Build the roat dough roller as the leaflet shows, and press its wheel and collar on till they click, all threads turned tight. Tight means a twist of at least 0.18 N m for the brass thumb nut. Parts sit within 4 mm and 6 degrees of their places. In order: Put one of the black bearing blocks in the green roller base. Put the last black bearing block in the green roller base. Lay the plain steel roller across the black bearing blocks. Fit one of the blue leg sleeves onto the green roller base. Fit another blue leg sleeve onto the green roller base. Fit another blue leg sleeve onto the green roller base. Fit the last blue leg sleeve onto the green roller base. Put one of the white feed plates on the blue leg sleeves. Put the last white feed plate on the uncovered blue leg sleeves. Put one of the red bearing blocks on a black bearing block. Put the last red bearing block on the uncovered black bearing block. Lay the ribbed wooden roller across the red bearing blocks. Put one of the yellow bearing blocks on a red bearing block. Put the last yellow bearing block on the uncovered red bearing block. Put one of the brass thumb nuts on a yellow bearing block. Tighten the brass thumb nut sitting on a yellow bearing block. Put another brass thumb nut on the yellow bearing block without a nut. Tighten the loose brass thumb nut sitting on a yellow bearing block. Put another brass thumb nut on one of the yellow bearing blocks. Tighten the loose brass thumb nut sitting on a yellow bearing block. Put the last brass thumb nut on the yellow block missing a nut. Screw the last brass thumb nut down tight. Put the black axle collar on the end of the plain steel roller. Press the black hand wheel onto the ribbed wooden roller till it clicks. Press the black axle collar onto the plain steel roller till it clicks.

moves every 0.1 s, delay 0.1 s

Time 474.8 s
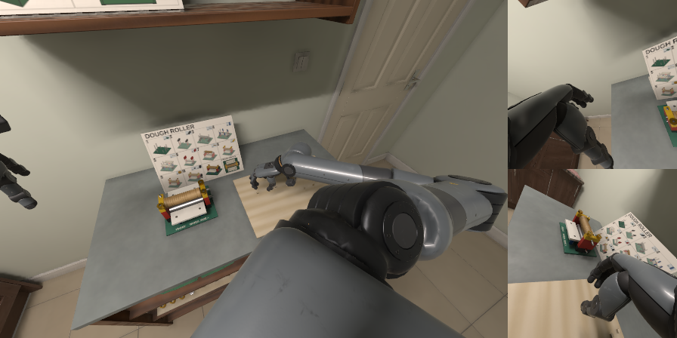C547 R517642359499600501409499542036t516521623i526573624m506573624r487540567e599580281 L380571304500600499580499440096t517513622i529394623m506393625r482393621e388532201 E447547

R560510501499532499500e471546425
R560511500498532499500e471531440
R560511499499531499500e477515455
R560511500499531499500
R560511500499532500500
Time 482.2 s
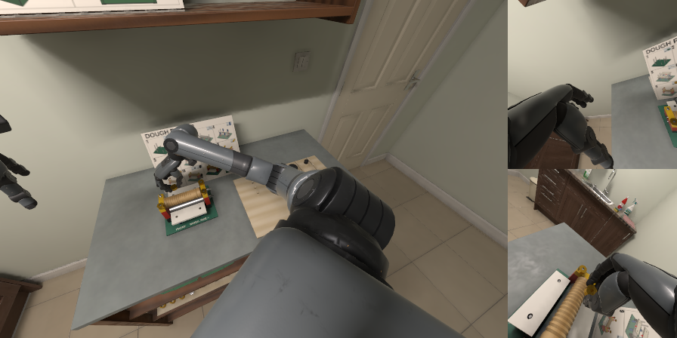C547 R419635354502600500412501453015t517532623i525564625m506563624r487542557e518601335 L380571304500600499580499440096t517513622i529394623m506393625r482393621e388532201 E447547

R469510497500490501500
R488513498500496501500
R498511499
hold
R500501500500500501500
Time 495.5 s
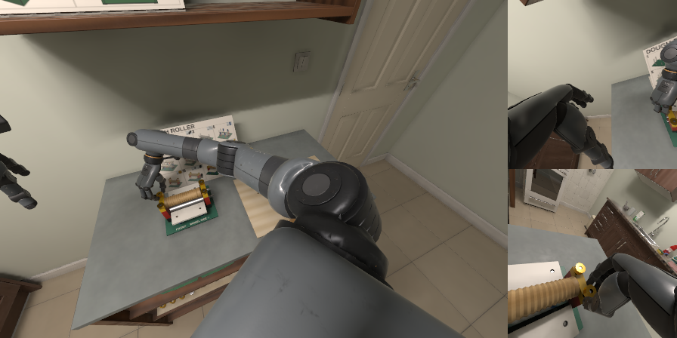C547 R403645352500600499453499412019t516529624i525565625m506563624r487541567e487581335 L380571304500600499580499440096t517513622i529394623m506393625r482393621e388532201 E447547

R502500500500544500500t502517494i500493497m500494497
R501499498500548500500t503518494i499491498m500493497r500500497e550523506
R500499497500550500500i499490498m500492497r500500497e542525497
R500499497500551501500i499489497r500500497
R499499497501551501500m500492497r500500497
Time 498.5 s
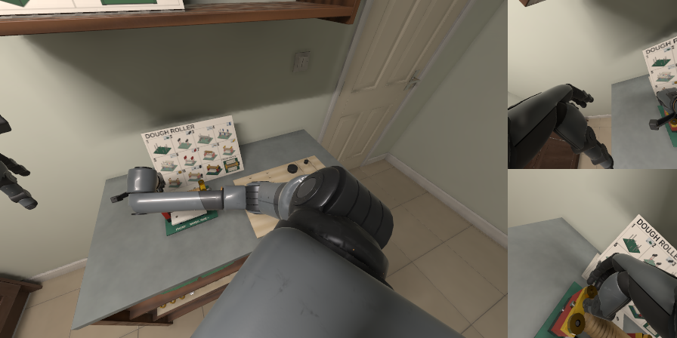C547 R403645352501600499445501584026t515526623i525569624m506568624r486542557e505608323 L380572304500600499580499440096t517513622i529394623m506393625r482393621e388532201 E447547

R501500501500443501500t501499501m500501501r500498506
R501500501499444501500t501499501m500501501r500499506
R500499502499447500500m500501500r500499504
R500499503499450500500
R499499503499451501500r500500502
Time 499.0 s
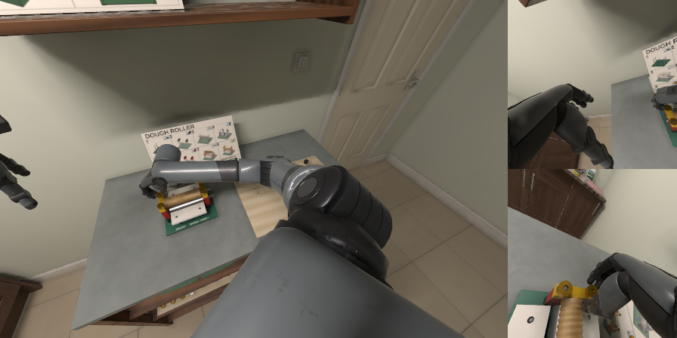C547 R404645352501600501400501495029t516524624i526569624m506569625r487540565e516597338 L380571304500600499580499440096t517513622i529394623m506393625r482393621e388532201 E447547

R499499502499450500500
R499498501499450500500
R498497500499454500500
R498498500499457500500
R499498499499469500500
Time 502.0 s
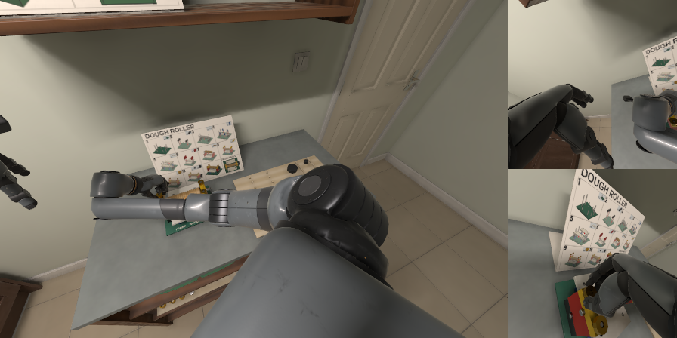C547 R403646352500600498550502586016t515530623i525563625m506561624r487542557e481602311 L380571304500600499580500440096t517513622i529394623m506393625r482393621e388532201 E447547

hold
R498499500
R498499500500500500500
hold
Rt504516495i499492497m500493497r500501500
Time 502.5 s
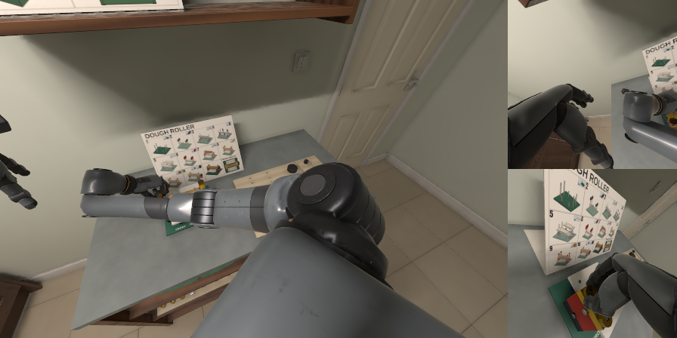C547 R403646351500600499565501576016t515530623i525563625m506561624r487542557e473595306 L380571304500600499580499440096t517513622i529394623m506393625r482393621e387532201 E447547

R498499500500497500500t501505499i500497499m500498499r500501500
R498499500500491500500t500499500i500501500m500501500r500499500
R499500501500472500500t500498500m500501500r500499500e527520514
R499500500500454500500t500498500i500501500m500501500
R501500499500445500500t500498500i500502500m500501500
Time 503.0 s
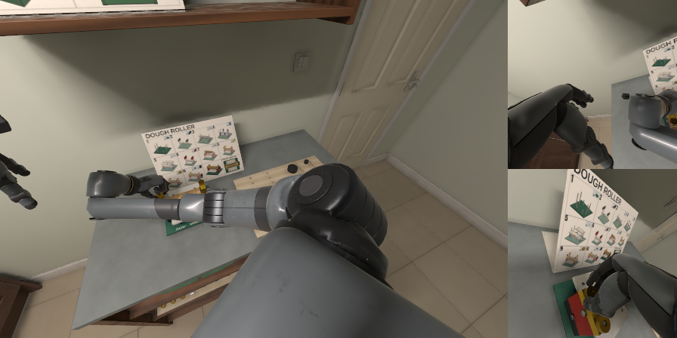C547 R403646352500600499541500591020t515528623i525565625m506564625r487542557e479600309 L380572304500600500580499440096t517513622i529394623m506393625r482393621e388532201 E447547

R501500499499444500500t500495500i500505500m500505499r500500502e553518529
R501500499499444500500t501496500m500506499r500499505
R501500499500444500500i500502500m500504500r500498506
R501500500500444501500t501500500r500499506
R501500500499444501500t501500500r500500505e533484530
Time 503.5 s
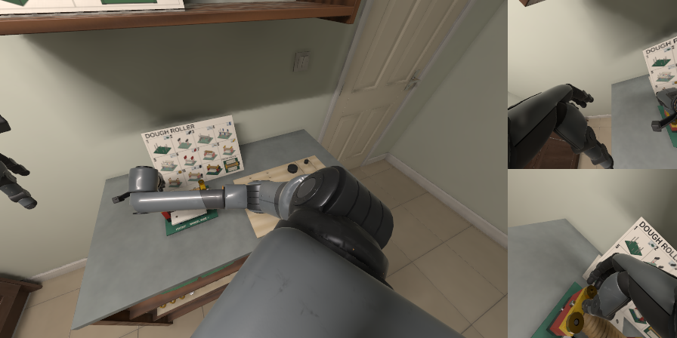C547 R404645352501600500441501581030t516524623i526570625m506570624r487540562e506608323 L380571304500600499580499440096t517513622i529394623m506393625r482393621e388532201 E447547

R501499501499445501500
R501500502499446500500r500500502
R500500503499447500500
R499499503498450500500
R499498502498451500500
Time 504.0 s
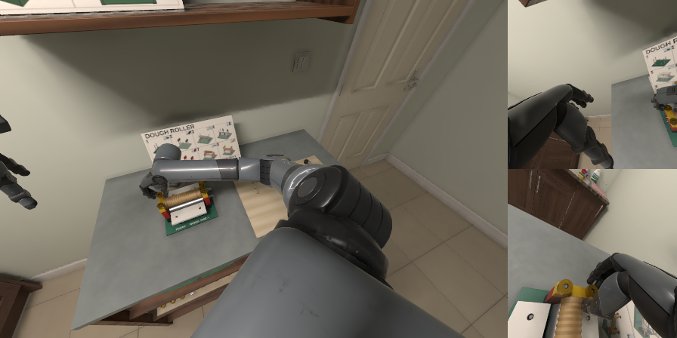C547 R404645352501600501400501491029t517524623i526569625m506570625r487540566e516596338 L380571304500600499580499440096t517513622i529394623m506393625r482393621e388532201 E447547

R499498502499450501500
R498497501499452501500
R498497500499456500500
R498498500499459499500
R499499499499472499500
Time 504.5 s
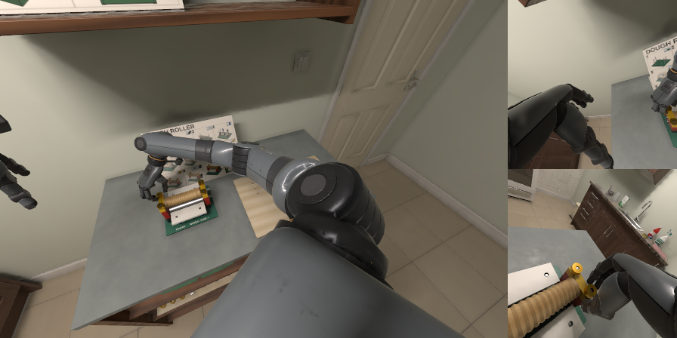C547 R403645352500600500444500417029t517524623i526569625m506570625r487540567e496584339 L380571304500600499580499440096t517513622i529394623m506393625r482393621e388532201 E447547

R500498498499488500500
hold
hold
hold
hold
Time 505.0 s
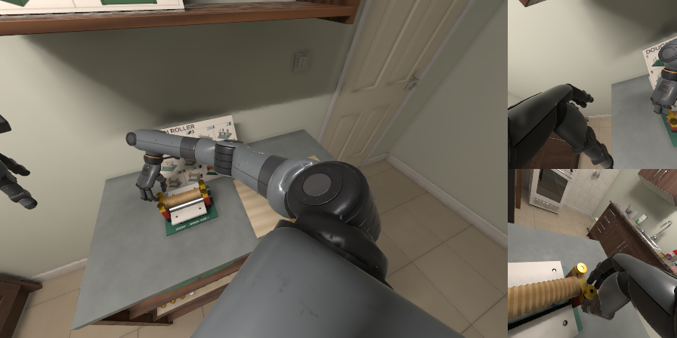C547 R403645352500600498460498408029t517524623i526569625m506570625r487540567e485580335 L380571304500600499580499440096t517513622i529394623m506393625r482393621e388532201 E447547

R499500499501503499500t500503500i500496500m500496500
R499500499501508500500t500509500i499495500m500490500
R501500500500523500500t500510500i499494500m500493500
R502500501499537500500t500501500i499494500m500494500
R502500500500545500500t501503499i500497499m500498499
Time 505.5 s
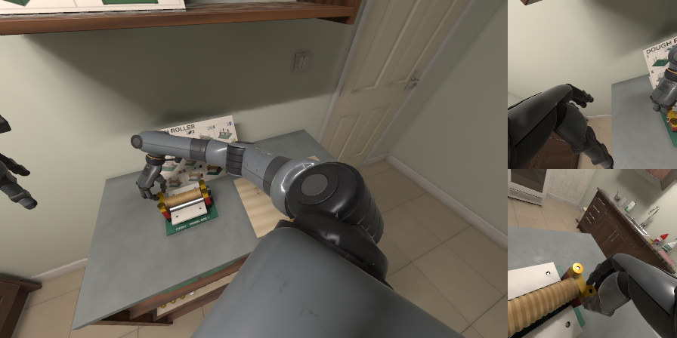C547 R404645352501600500439500421019t516529624i525565625m506563625r487540567e493583338 L380572304501600499580499440096t517513622i529394623m506393625r482393621e388532201 E447547

R501501498500548500500t502511497i500494498m500494497r500500498e548525503
R501501498500550501500t503519494i499491496m500490495r500500497e540528494
R500500498500551501500t503521493i499489496m500489495r500500497
R500499498500552500500r500500497
R499499498500554500500i499489497r500500497
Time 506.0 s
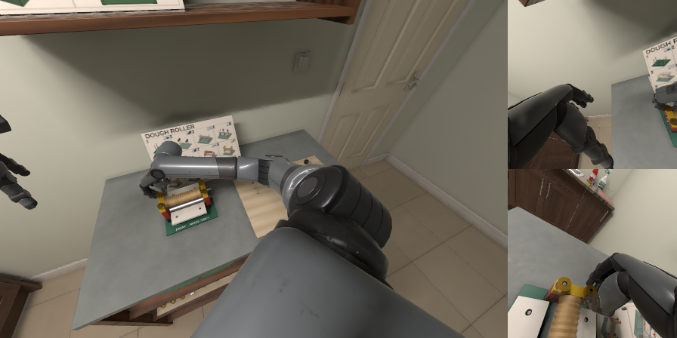C547 R404645352501600499400501501016t516530623i525564624m506562624r487540563e515596338 L380572304500600499580499440096t517513622i529394623m506393625r482393621e388532201 E447547

R499499498501556501500r500500497
R498499498501556501500m500490496r500500497
R498499498501556500500
R498499499501557499500t504520494r500501497
R497499499501557499500
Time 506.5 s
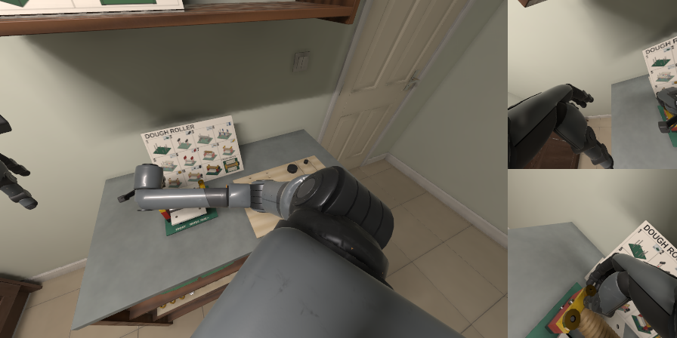C547 R404645352500600499451501587016t516530623i525564625m506562624r487540559e508608324 L380572304500600499580499440096t517513622i529394623m506393625r482393621e388532201 E447547

R497499499501556499500e449489476
R497499500501556499500t504521493i499490497r500501499
R497499501500555499500
R497499501500551499500
R498499500501532499500
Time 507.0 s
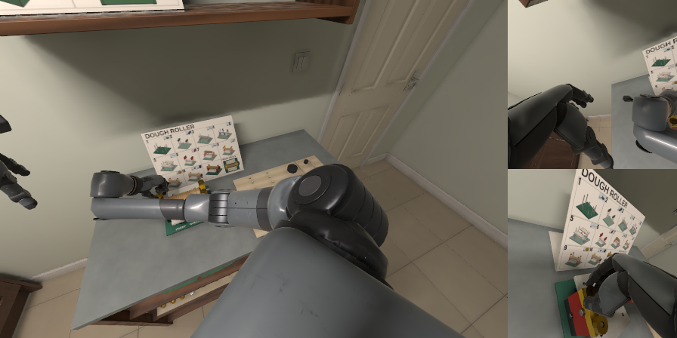C547 R403646352500600498557502582017t515529623i525563624m506562624r487542557e476598308 L380571304500600500580500440096t517513622i529394623m506393625r482393621e388532201 E447547

hold
hold
R499499500500500500500
Rt505516496i499493498m500492497
R498499500500497500500t501505499i500497499m500497499
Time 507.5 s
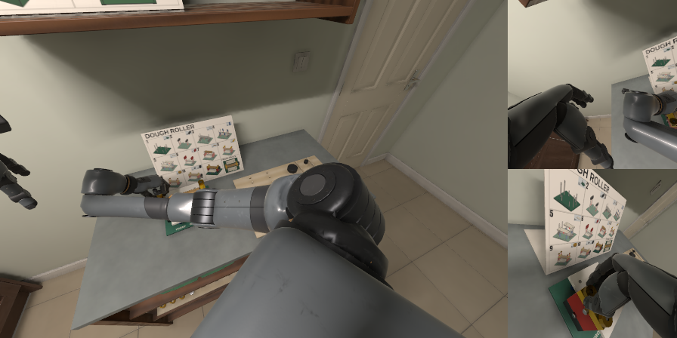C547 R403646351500600499565501576017t515530623i525563625m506562625r487542557e473595306 L380571304500600499580499440096t517513622i529394623m506393625r482393621e388532201 E447547

R498500500500491500500t499500500i500501500m500501500
R499500501500472500500t499499500m500501500e527520514
R499500500500454500500t500498500i500501500m500502500
R501501499500445500500t500498500i500502500
R502500499500444500500t501495500i500505500m500505499r500499502e554518529
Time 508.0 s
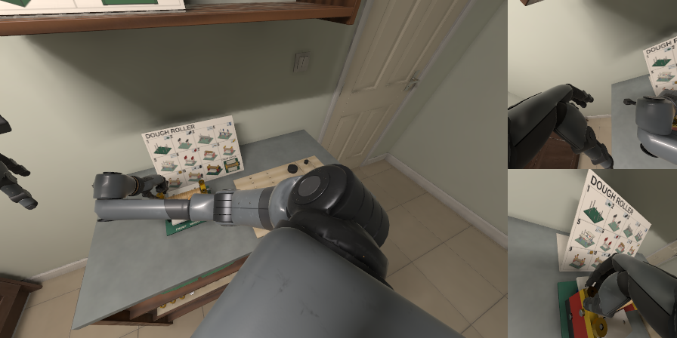C547 R403646352500600499522501598022t515527624i525565625m506566625r487542557e485603312 L380572304500600499580499440096t517513622i529394623m506393625r482393621e388532201 E447547

R502499499500444500500t501496500r500499505
R501500499499444500500t501498500m500503500r500498506
R501500499499444500500t501500500r500499506
R501499500499444501500r500500505e533485530
R501499502499444501500
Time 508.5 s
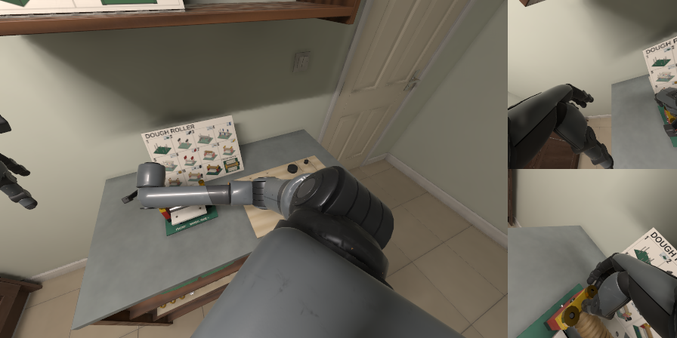C547 R404645352501600500419501558029t517524624i526570625m506570625r487540565e513605330 L380571304500600500580499440096t517513622i529394623m506393625r482393621e388532201 E447547

R501500503499445501500r500500502
R500500503499448501500t500499500
R499500503499451501500
R499499502499451500500
R499498502499450500500
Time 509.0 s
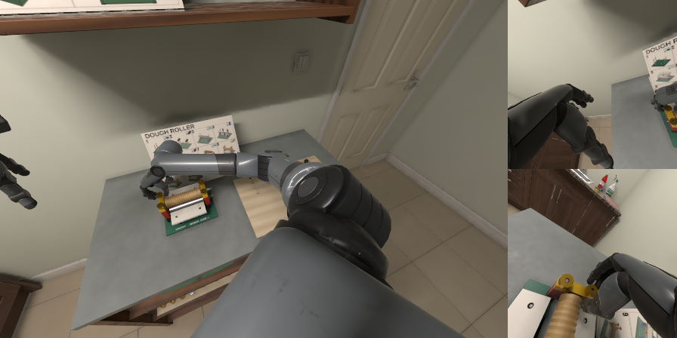C547 R404646352501600501404501473029t517524624i526570625m506570625r487540566e514593340 L380571304500600499580499440096t517513622i529394623m506393625r482393621e388532201 E447547

R498497501498452500500
R498497499498456500500
R498498499499459500500
R498498499500471500500
hold
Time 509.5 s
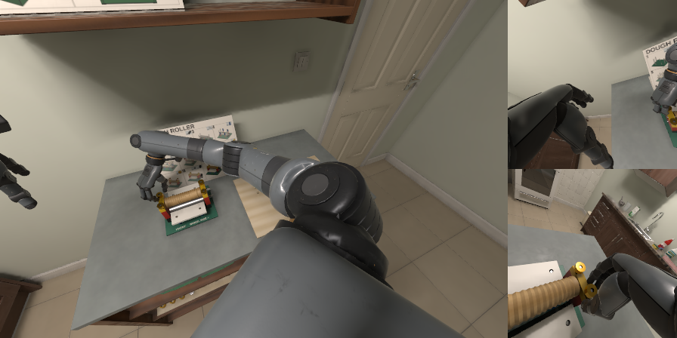C547 R403646352499600499455499411030t517524624i526570625m506570625r487540566e490582337 L380571304500600499580499440096t517513622i529394623m506393625r482393621e388532201 E447547

R501498500500498499500
hold
hold
R500500500500503500500t500501500i500498500m500498500
R499501499500508500500t500507500i499493500m500493500
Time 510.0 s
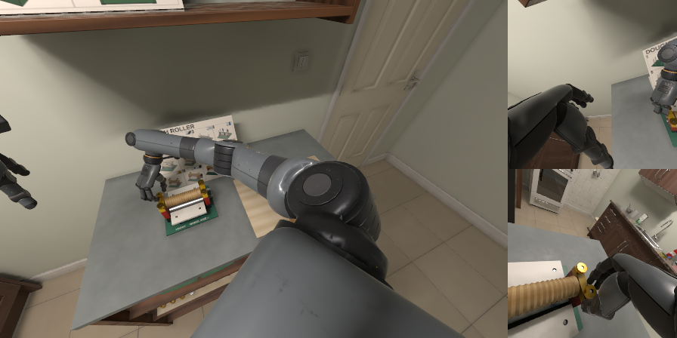C547 R403645352500600499459499409030t517524624i526570625m506570625r487540566e485580334 L380571304500600499580499440096t517513622i529394623m506393625r482393621e388532201 E447547

R500501499500523500500t500511500i499494500m500495500
R501500500500537500500t500504500i499494500m500494500
R503499500500545500500t500501500i500498500
R502500498500549500500t502507498i499494498m500496498r500500499e548525503
R500500498500551501500t503516495i499490496m500493496r500500497e540527494
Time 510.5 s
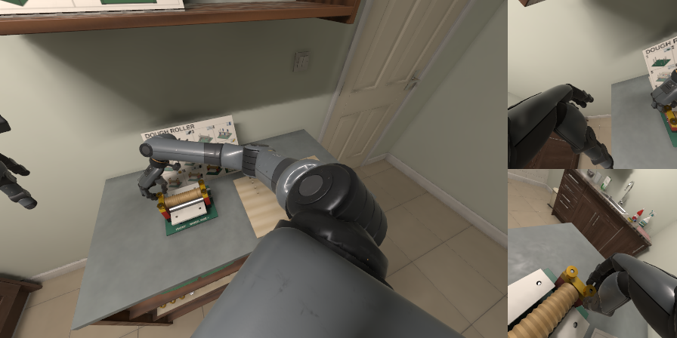C547 R403645352501600500416501446020t516529624i525565626m506564626r487540566e503588340 L380571304500600499580499440096t517513622i529394623m506393625r482393621e388532201 E447547

R500500499500551501500t503521493i499488496m500489495
R500499499500552501500r500500497
R499499499500554501500t502519494r500500497
R499499499501555500500r500500497
R499499499501556500500t503519494r500500497
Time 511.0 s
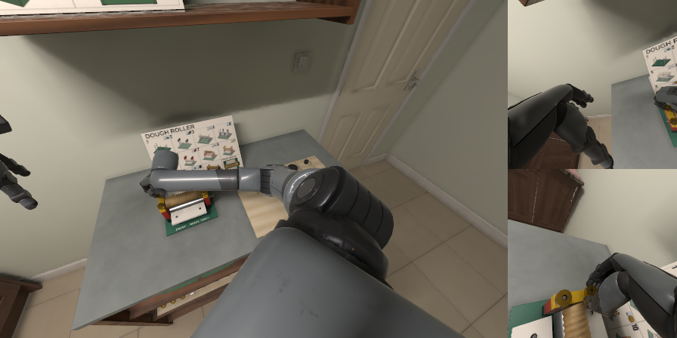C547 R404645352500600499409501541016t516531623i525563625m506564625r487540562e516602333 L380572304500600499580499440096t517513622i529394623m506393625r482393621e388532201 E447547

R498499500501557500500
R498499500501557500500r500501497
R499499500501557500500
R499499500501557499500e449489477
R499499501501557499500r500501499
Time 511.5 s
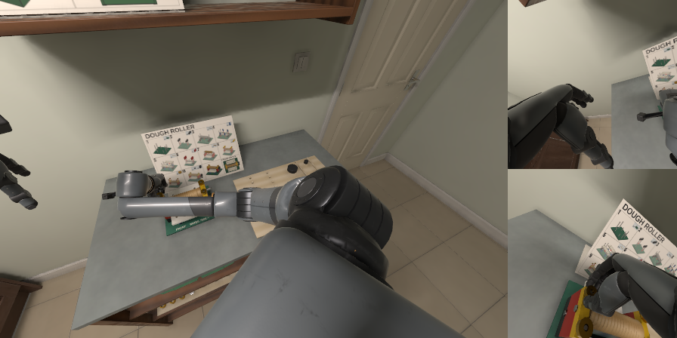C547 R403646352499600498491502600016t516531623i525563624m506563625r487541558e499609317 L380572304500600499580499440096t517513622i529394623m506393625r482393621e388532201 E447547

R498499501500557499500
R499499500500551499500e448463480
R499499499501530499500
R500499499501511499500
hold
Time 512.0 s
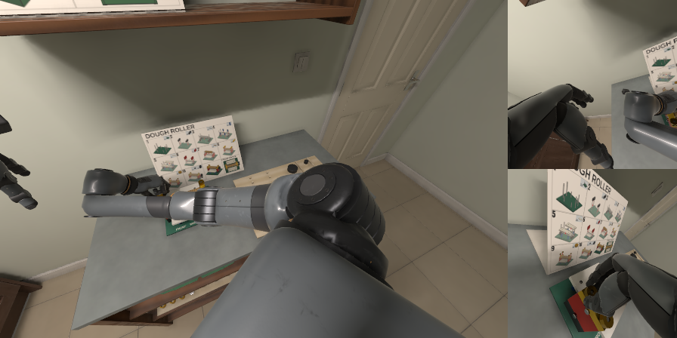C547 R403646351500600499565501576016t515530623i525562624m506563625r487542557e474596308 L380572304500600499580499440096t517513622i529394623m506393625r482393621e388532201 E447547

Rt505520493i499491497r500501499
Rt505513496i500494498m500493497
hold
Rt503513496
R499498499t502515495i499492497m500491496
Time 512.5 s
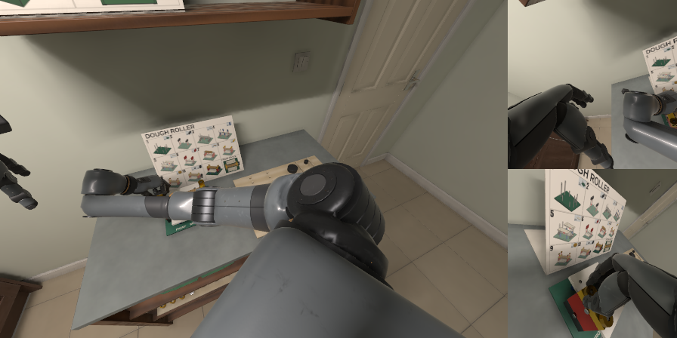C547 R403646351501600499565500576016t517531623i525563625m506563625r486543556e473595307 L380572304500600499580499440096t517513622i529394623m506393625r482393621e388532201 E447547

Rt502517494i499491497
Rt502515495
Rt503517495
Rt503518494i499490497m500490495
R500498499500498500500t501509498i500495499m500495498
R500498499500495500500t500499500i500501500m500500501
R499499500500481500500m500501500
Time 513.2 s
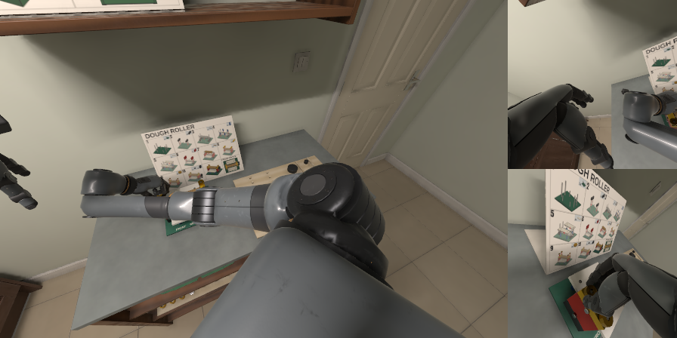C547 R403646351501600499564500577017t517531623i525564625m506564624r486543556e474595307 L380572304500600499580499440096t517513622i529394623m506393625r482393621e388532201 E447547

R500499500500461501500t500498500i500501500m500501500
R502500499500448501500t500498500i500502500m500501499e553529527
R503500499500444500500t500497500i500503500m500502499
R502500499500444500500t500497500i500503500m500503500
R501500500499444500500m500503500r500499501e548503530
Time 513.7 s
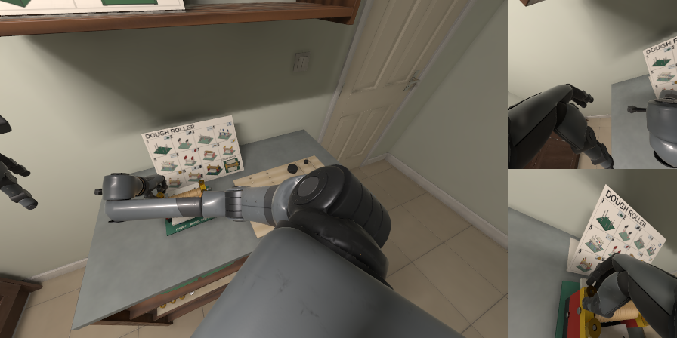C547 R403645352500600500498500600023t517528623i525567625m506567625r486543556e494606318 L380572304500600499580499440096t517513622i529394623m506393625r482393621e388532201 E447547

R500500500499444500500t500498500r500499505
R501500500499444501500r500497506
R501500501499444501500r500498507
R501499502499445501500t500499500r500499505
R501499502499447501500
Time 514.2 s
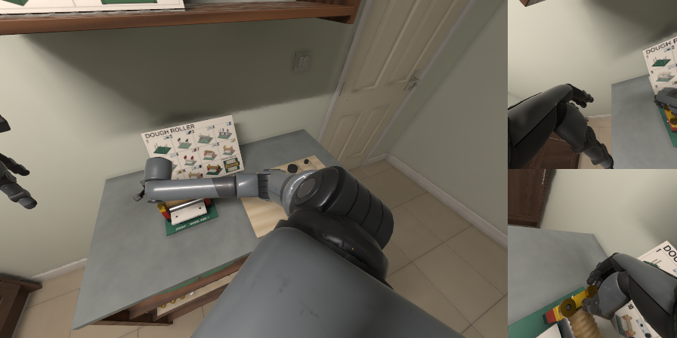C547 R404645351501600500412501547028t517525623i526569625m506570625r487540562e515603332 L380571304500600500580499440096t517513622i529394623m506393625r482393621e388532201 E447547

R500500503499449501500t499498501r500500502
R499499503499451500500
R498498503499452500500
R498498501499452500500
R498497500498455500500
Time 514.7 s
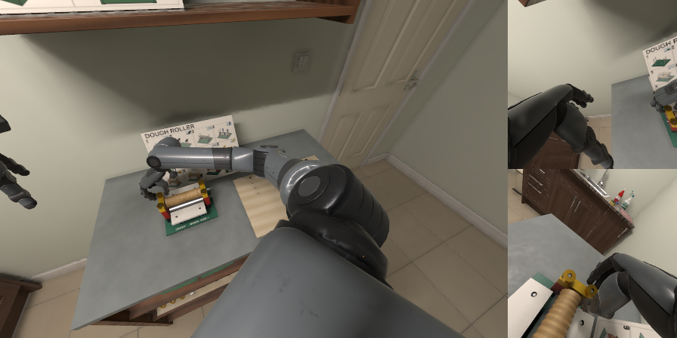C547 R404645352501600501411501454029t517524624i526569625m506570625r487540566e509589341 L380571304500600499580499440096t517513622i529394623m506393625r482393621e388532201 E447547

R498497500499457500500
R499498500499465500500
R500498499499481500500
Rr500500501
hold
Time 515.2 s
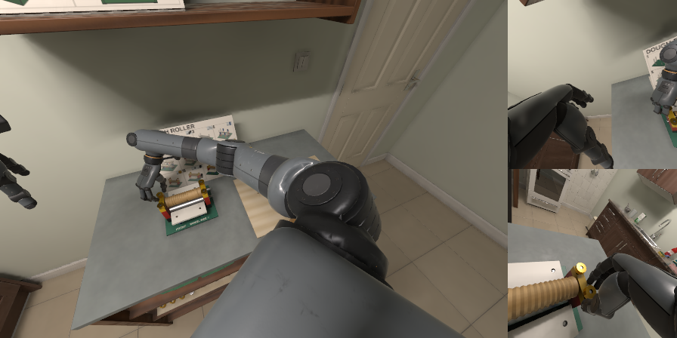C547 R404645351500600499459499409029t517524624i526569625m506570625r487540566e486580335 L380571304500600499580499440096t517513622i529394623m506393625r482393621e388532201 E447547

hold
hold
hold
R499501500
hold
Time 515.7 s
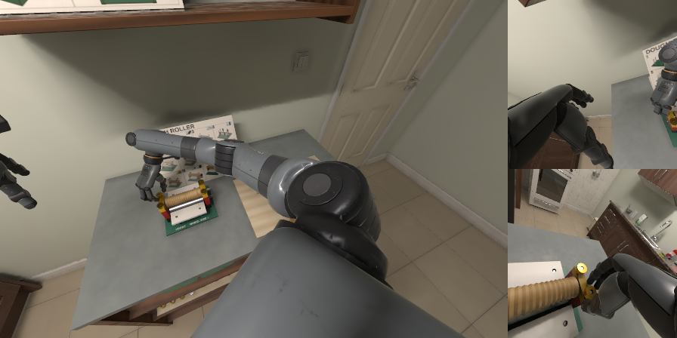C547 R404645351500600499460499409029t517524624i526569625m506570625r487540567e486580335 L380571304500600499580499440096t517513622i529394623m506393625r482393621e388532201 E447547

hold
R500500500500503500500t500503500i500498500m500498500
R500500500500508500500t500507500i499494500m500492500
R501500500500522500500m500490500
R501500500500537500500t500506500i499494500m500494500
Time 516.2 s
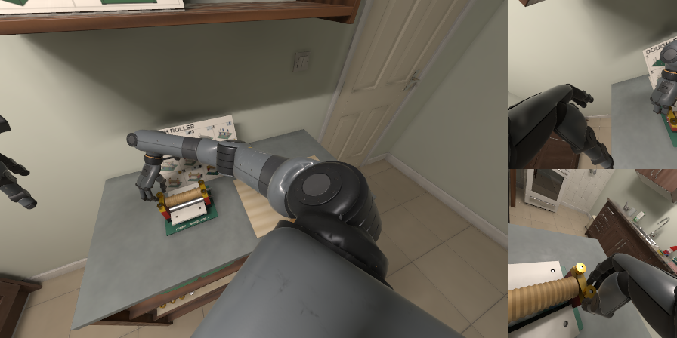C547 R403645351500600499455499411024t517527624i525567625m506567625r487540567e488581336 L380571304500600499580499440096t517513622i529394623m506393625r482393621e388532201 E447547

R502500500500545500500t501505499i500497499m500499499
R502500499500547500500t502513496i500494498m500496497r500500498
R500500499500548500500t502519493i499490496m500491495r500500497e538522497
R499500499500549500500t503520493i499488496m500489495r500500497
R499499499500549501500r500500497
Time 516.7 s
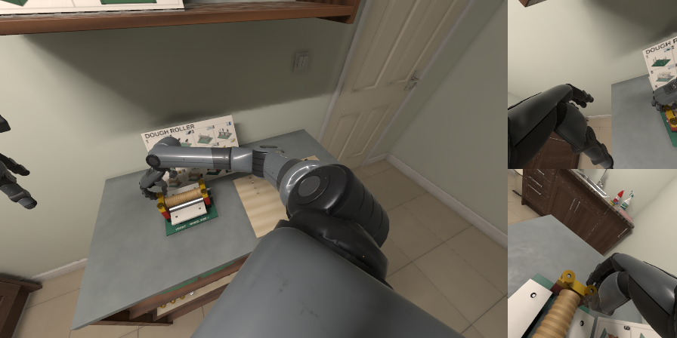C547 R403645352501600499404501471016t516531623i525564625m506563624r487540565e512592340 L380571304500600499580499440096t517513622i529394623m506393625r482393621e388532201 E447547

R499499499501551501500r500500497
R499499499501555500500r500500497
R499499499501557500500r500500497
R498499499501556500500
R498499500501557500500r500501497
